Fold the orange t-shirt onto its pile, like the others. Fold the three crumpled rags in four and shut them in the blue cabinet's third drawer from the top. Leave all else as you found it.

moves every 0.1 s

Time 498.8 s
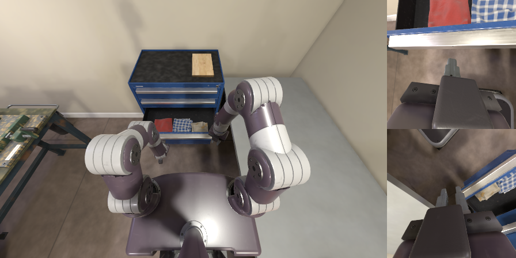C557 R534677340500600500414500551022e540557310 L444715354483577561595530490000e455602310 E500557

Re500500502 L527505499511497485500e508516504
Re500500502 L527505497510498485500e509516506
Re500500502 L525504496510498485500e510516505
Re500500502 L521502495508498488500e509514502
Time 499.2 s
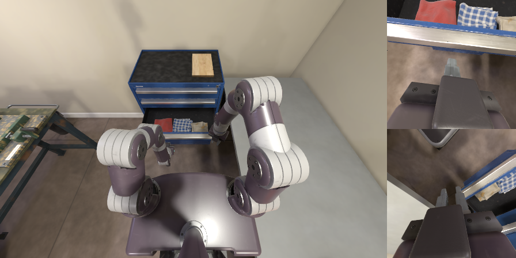C557 R534677340500600500414500551022e539557310 L456718354496568573600508499000e459609311 E500557

Re500500502 L515500496506499492500e507510501
L508500497503500495500e504506501
L503500498501500498500
hold
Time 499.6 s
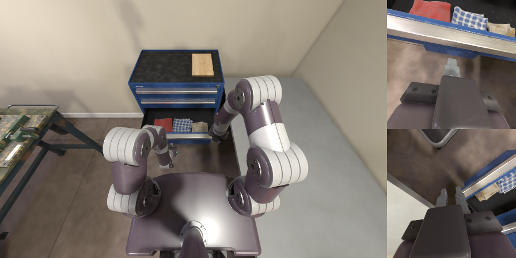C557 R534677340500600500414500551022e539557310 L460718353500564577600500500000e461612312 E500557

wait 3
L500499500
L500499501
hold
hold
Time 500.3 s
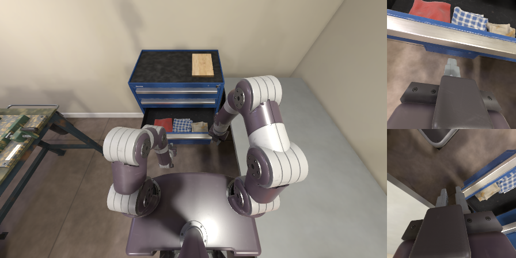C557 R534677340500600500414500551022e539557310 L460718353500564577600500500000e461612312 E500557

hold
L500498505501500500500
L500497511
L500498514502500500500e500501510
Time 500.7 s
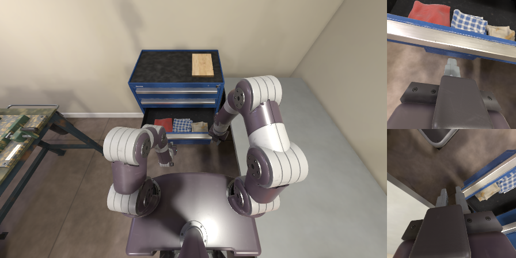C557 R534677340500600500414500551022e539557311 L460718356500563577600500500000e461612313 E500557

L500499513
L500500511501500500500
L500499510501500500500
L500499508
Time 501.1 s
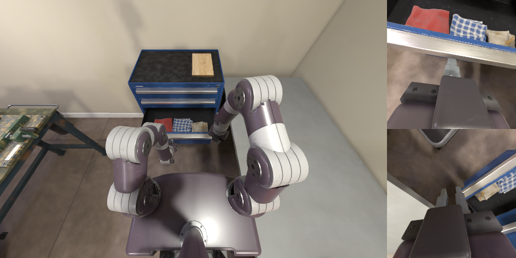C557 R534677340500600500414500551022e539557310 L460718361500562578600500500000e461612315 E500557

L499499506501500500500
L499499507
L500498509501500500500
L500498512502500500500
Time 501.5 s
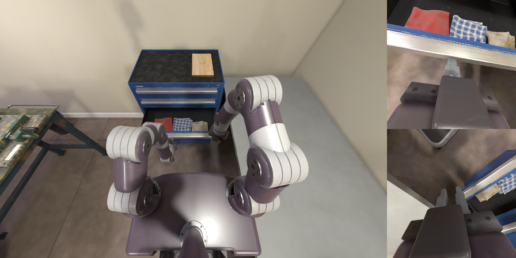C557 R534677340500600500414500551022e539557311 L460718364500562579600500500000e460613316 E500557

L500498513
L500498515502500500500
L500498517502500500500
L500498519503500500500
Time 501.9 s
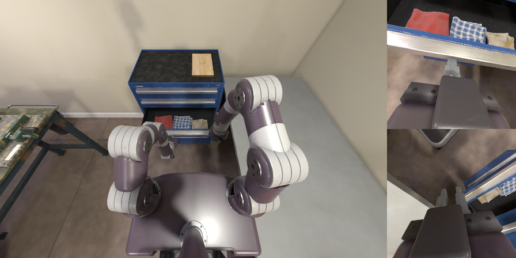C557 R534677340500600500414500551022e539557310 L460718371500560580600500500000e460614318 E500557

L500498521
L500498523502500500500
L500498524503500500500
L500499524503500500500
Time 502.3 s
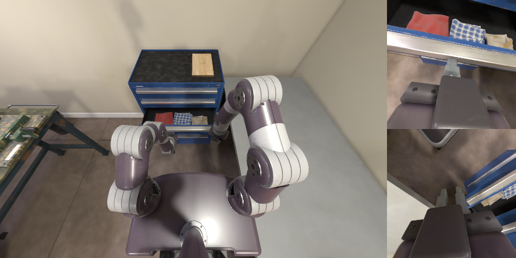C557 R534677340500600500414500551022e539557310 L460718380500557582600500500000e459616320 E500557

L500499523503500500500
L500499523
L500498522502500500500
L500498523503500500500
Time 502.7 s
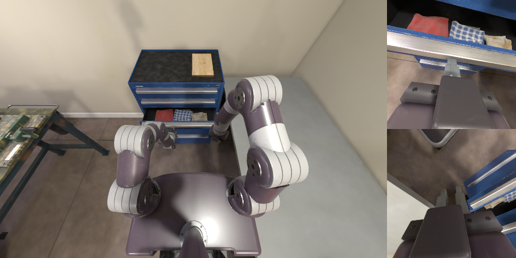C557 R534677340500600500414500551022e539557310 L460718389500555584600500500000e459619322 E500557

L500498523503500500500
L500498523502500500500
L500499523502500500500
L500499523502500500500
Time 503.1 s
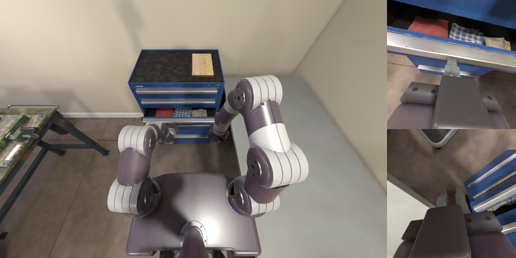C557 R534677340500600500414500551022e539557310 L460718401500551586600500500000e458623325 E500557

L500499523502500500500
L500498522
L500498521502500500500
L500498519
